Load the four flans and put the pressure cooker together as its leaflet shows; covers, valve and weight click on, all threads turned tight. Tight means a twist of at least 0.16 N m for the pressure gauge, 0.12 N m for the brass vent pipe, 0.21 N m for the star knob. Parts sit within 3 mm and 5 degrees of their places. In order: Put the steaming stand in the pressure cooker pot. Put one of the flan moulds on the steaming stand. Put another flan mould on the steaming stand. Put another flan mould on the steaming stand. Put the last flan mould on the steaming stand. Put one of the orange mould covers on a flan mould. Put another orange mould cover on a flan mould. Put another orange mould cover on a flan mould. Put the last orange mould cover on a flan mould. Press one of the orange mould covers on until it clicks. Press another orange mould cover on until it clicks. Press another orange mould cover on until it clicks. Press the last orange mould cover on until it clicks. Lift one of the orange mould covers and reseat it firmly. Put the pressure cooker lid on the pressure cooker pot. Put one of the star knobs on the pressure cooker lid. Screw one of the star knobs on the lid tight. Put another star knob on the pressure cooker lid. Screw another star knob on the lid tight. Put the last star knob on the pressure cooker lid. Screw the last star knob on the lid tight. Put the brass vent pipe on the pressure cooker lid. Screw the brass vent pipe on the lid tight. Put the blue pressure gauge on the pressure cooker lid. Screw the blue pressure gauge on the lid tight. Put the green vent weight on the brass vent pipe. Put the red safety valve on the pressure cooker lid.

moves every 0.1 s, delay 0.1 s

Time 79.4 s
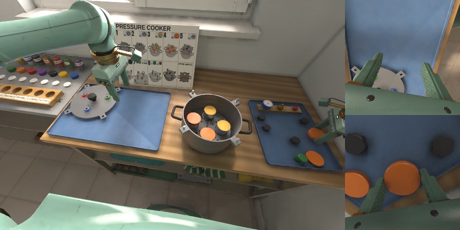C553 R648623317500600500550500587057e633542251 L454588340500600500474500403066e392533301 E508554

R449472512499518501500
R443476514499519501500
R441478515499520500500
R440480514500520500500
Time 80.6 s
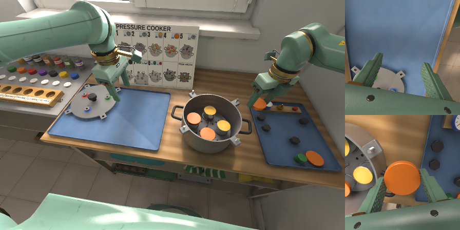C553 R577595335501600500598499519057e618533276 L454589340500600500474500403066e393533302 E508554

R439497515500519500500
R444510513500519500500
R454528510500519500500
R470537507500516501500
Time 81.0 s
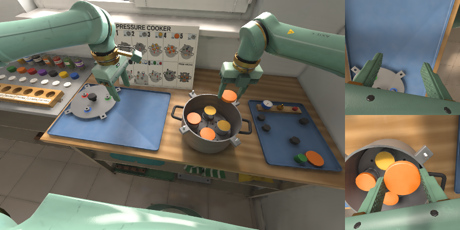C553 R551594342501600499600499490057e601535290 L454589340500600500474500403066e393533301 E508554

R487534503500510501500
R498524501
R501511499501501500500
R501502499
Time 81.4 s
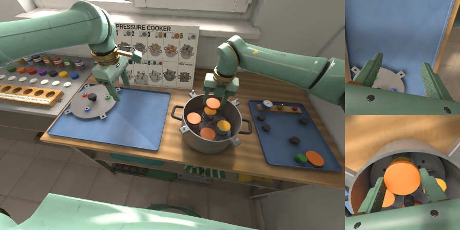C553 R543608344500600499597500474057e593544293 L454589340500600500474500403066e392533301 E508554

hold
hold
R500510499
R499520498
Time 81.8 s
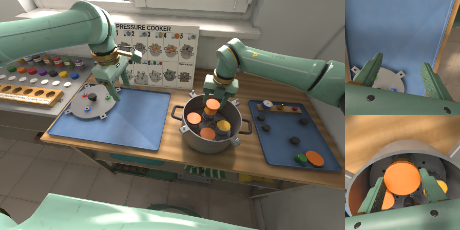C553 R543608344500600500597500474057e594544293 L454589340500600500474500403066e393533301 E508554

R499519498
R500512499
R501510499
R501509499
